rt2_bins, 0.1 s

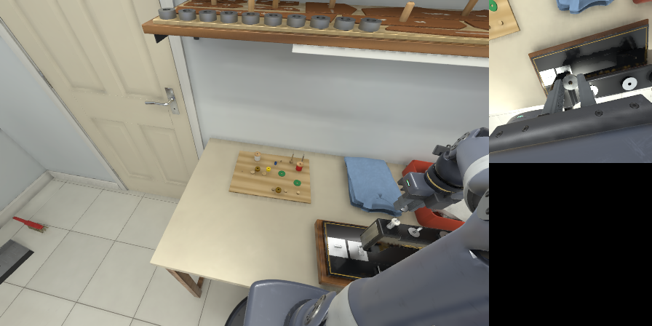R 371 -196 289, 10 0 -100, 6 -100 0, 24. Base. Camera 18 168 766, 65 13 -74, 20 -98 0

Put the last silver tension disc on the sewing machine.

0 118 121 132 129 128 127 209 128 128 128
